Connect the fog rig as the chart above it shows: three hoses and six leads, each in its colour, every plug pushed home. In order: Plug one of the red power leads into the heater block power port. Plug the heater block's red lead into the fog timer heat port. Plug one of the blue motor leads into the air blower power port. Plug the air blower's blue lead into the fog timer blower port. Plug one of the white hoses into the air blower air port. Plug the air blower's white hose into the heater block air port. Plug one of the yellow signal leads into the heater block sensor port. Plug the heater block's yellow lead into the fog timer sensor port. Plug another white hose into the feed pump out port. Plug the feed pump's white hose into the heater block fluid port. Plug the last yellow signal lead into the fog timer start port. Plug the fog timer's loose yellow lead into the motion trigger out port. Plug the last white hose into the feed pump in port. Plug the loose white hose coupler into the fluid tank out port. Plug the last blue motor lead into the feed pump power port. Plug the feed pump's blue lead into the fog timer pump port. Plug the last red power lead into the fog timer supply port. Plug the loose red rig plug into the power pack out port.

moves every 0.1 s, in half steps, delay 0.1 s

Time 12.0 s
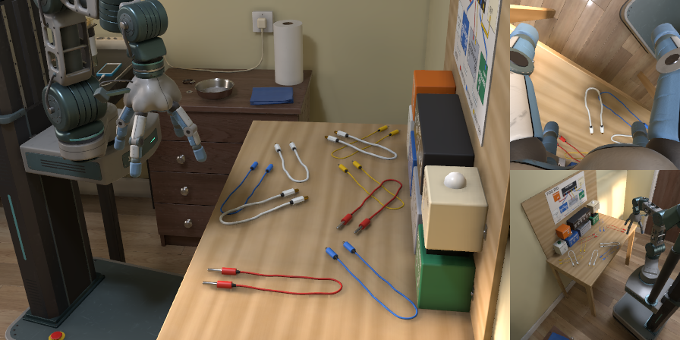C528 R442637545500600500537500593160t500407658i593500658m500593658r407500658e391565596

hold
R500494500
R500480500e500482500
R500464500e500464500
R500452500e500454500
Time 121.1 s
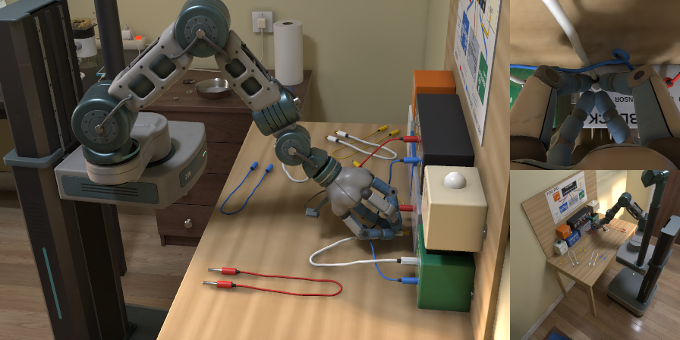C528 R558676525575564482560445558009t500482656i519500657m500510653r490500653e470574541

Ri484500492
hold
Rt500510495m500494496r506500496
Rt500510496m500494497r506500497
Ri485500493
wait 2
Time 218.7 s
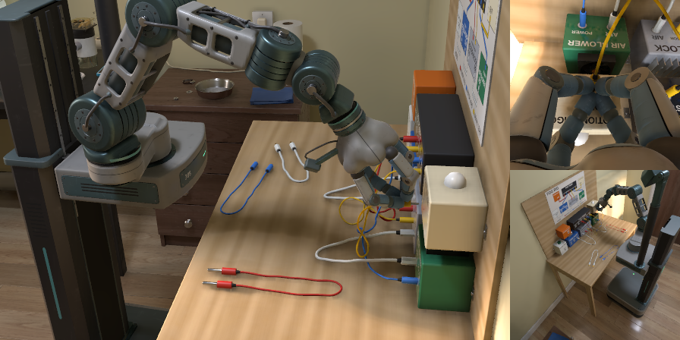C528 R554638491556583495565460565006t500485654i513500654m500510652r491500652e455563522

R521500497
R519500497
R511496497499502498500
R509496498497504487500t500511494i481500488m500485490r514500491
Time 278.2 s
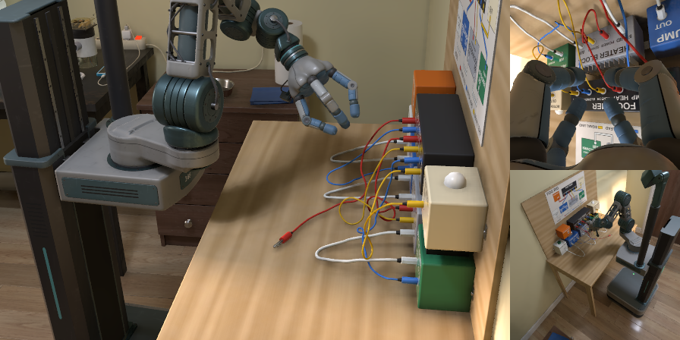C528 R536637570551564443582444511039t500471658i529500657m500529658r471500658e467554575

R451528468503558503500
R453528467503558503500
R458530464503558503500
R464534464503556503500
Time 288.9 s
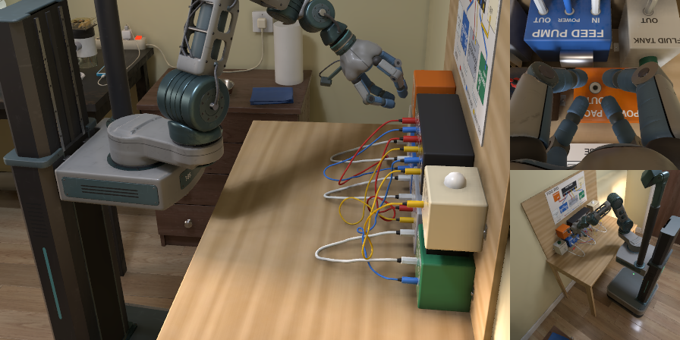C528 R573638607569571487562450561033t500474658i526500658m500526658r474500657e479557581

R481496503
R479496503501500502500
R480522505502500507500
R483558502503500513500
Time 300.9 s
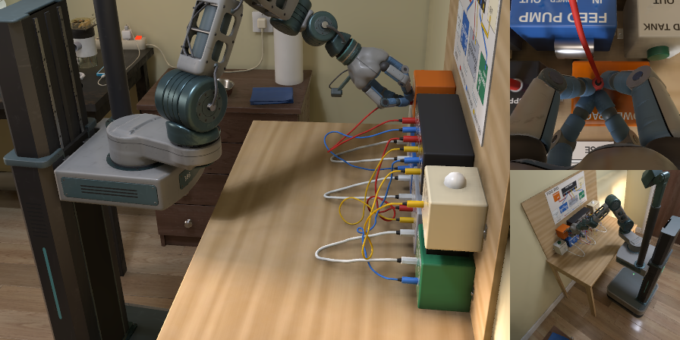C528 R580639605578562486555444562001t500489654i522500659m500508653r492500653e482560583

hold
R506498500m500464468
R499500502t500518489i460500472m500474480r526500480
R495500503t500501498i482500489m500496496r503500496
R491500504t500490503i499500497m500513503r487500503
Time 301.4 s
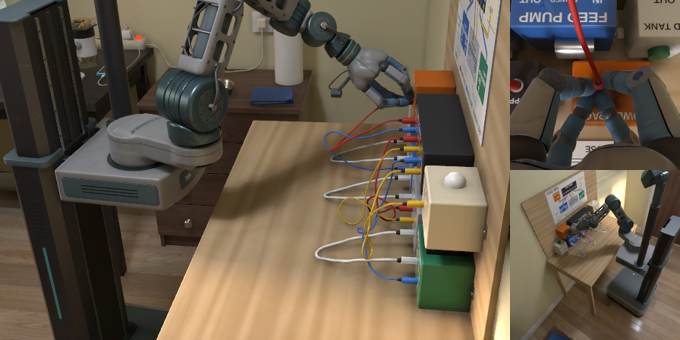C528 R580639605578561486555444562001t500488654i522500659m500509654r492500654e482560583

R488498505t500486503i503500498m500516504r484500504
R484496504t500487503i502500498r486500504
R481490503t500488502i506500499m500515503r486500503
R477484502t500494500i506500500m500511501r490500501
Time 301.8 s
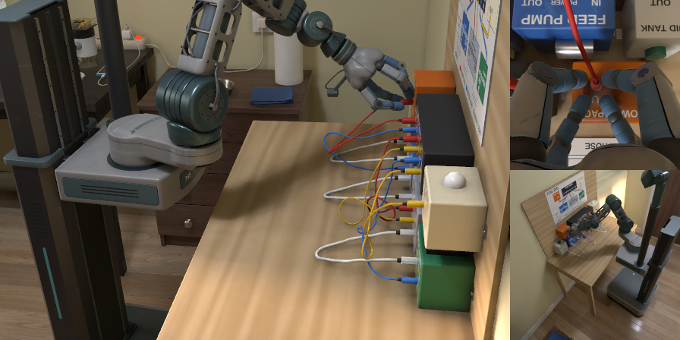C528 R577638606578560486555444562030t500474657i525500657m500523657r477500657e481559583

R476482504t500493500i509500500m500510500r490500500
R474482505
R459478508501500504500t500497500i504500500
R435472512502500509500
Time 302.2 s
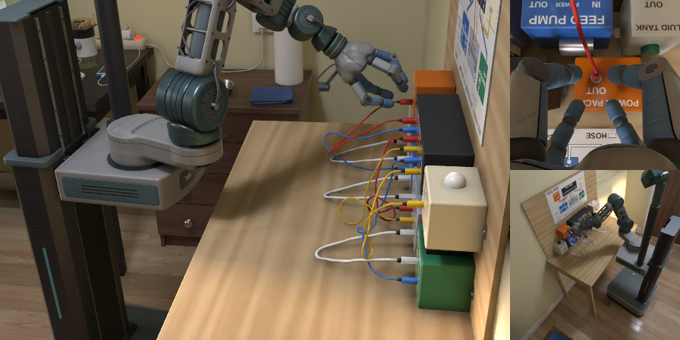C528 R571635607578561486555444562049t500466658i534500657m500534657r466500657e477557582

R411468516502500517500
R396470518504500524500
R390474518505502528500
R387476520504502530500
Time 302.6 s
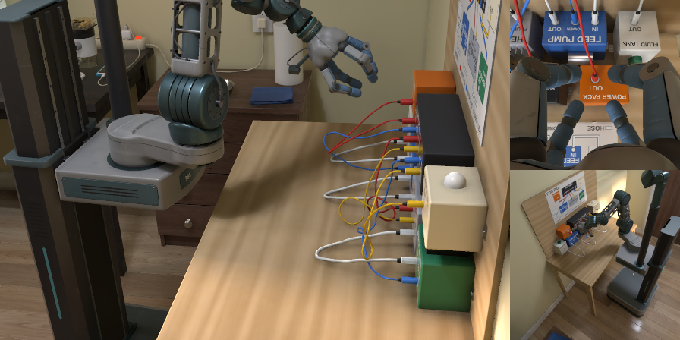C528 R552628610570571488561449560051t500465658i534500657m500535657r466500657e468553574

R387480521504500532500
R392484519504500530500
R411488516502500523500
R433492511502502517500
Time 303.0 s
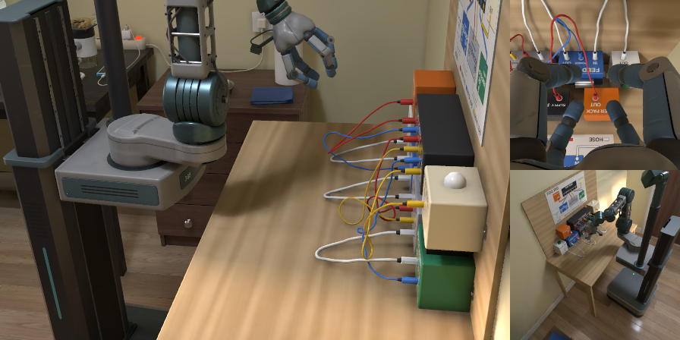C528 R528625614554583491570460559051t500465658i534500657m500535657r466500657e462551565

R459496508499502510500
R478498504
R491500502499500502500
R498500501
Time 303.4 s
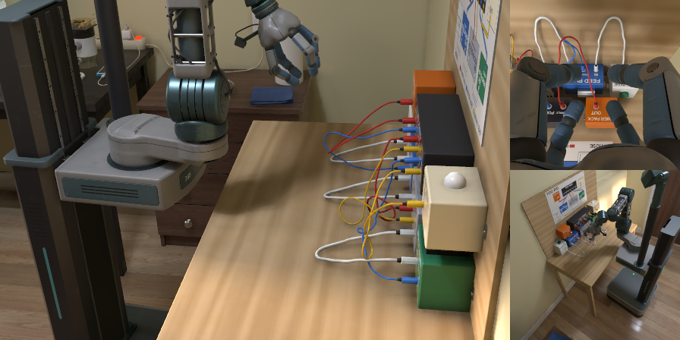C528 R520624616550586491573464558051t500465658i534500657m500535657r466500657e462551564

hold
hold
R502494501t500505500i495500500m500495500r504500500
R507488498i491500500
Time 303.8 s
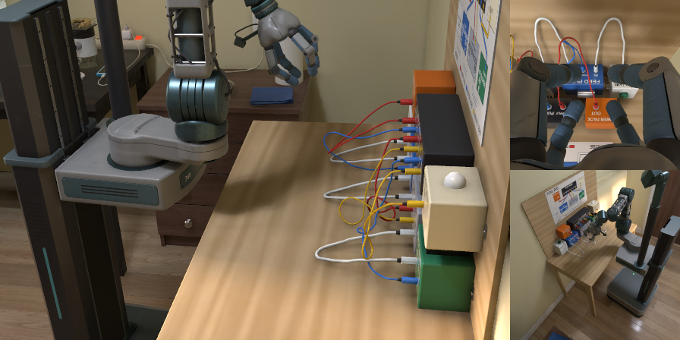C528 R520624616549587491573465558050t500465658i534500657m500535657r466500657e462551564

R524482496499500496500t500505500i496500500m500495500r504500500
R548482492498500491500t500505500i496500500m500495500r504500500
R578492488498500485500t500505500i497500500m500495500r504500500
R602506484496500478500r504500500
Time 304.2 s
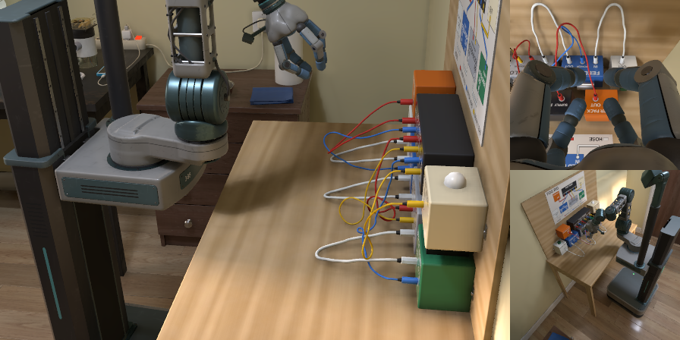C528 R528620615553584490571462559037t500472658i528500657m500528657r471500657e462551565

R613518480496500476500t500503499i496500499m500495499r504500499
R615526481498500477500t500509496i487500495m500487495r513500495
R613536480497500481500t500499500i500500501m500500501r501500500
R608542481498498485500t500497501m500503501
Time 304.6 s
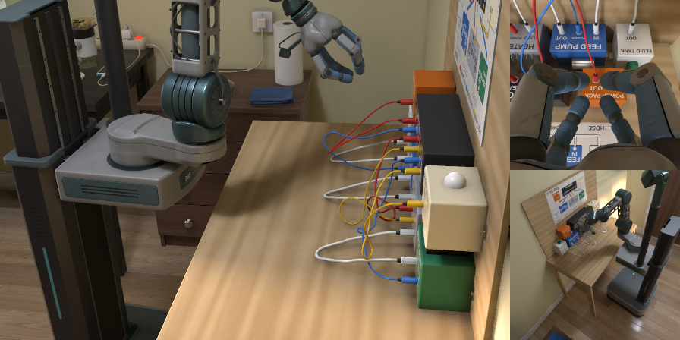C528 R552624610565575487565454560021t500480655i519500655m500519655r479500655e466552571

R593542484499498489500
R570538486i503500501m500503501
R543526493r499500501
R523516498
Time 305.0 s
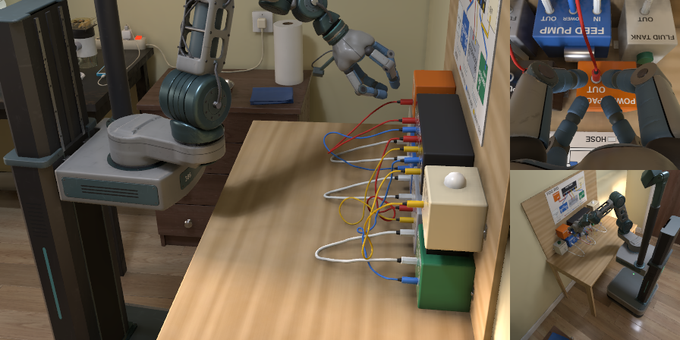C528 R570633607569571486563451561031t500475657i525500658m500525657r475500657e475555579

R511508499
hold
hold
hold
R511510497t500501500i496500499m500496499r504500499
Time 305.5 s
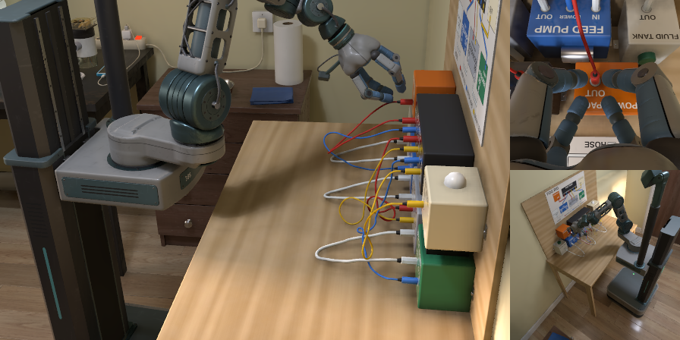C528 R572634607569571487562451561031t500475657i525500658m500525658r475500658e477556580

R520522495t500505498i490500496m500491496r509500496
R520520495t500502499i496500498m500496498r504500498
R513512497t500499501i503500501m500503501r498500501
R511506499
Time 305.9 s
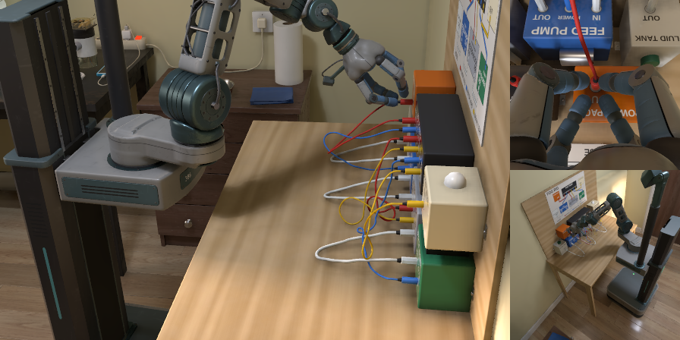C528 R575638606569571487562451561022t500478656i519500655m500519655r481500655e480557581

R509506498m500504502
R504504499
hold
R500500500
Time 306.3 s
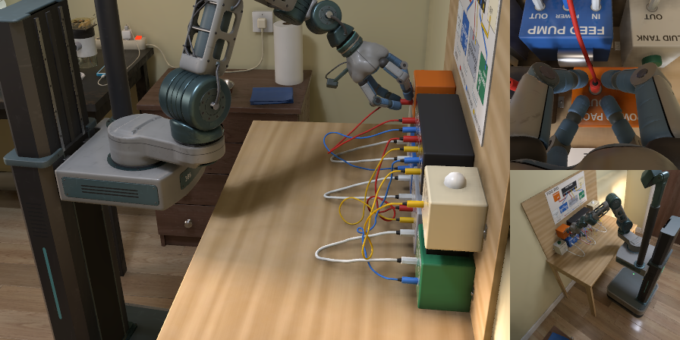C528 R577639606569571487562450561029t500476658i524500657m500524657r477500657e481558582

Rt500511500i490500500m500489500r510500500
Rt500508497i488500495m500488495r512500495
Rt500504500i496500500m500496500r504500500
Rt500503499i496500498m500498499r502500499
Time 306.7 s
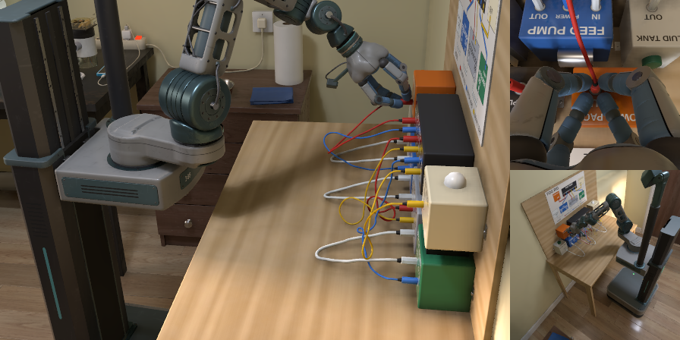C528 R577639606569571487562451561014t500482657i518500657m500515656r485500655e481558582

Rt500506499i493500498m500495499r504500499
Rt500506498i492500497
hold
Rm500498499
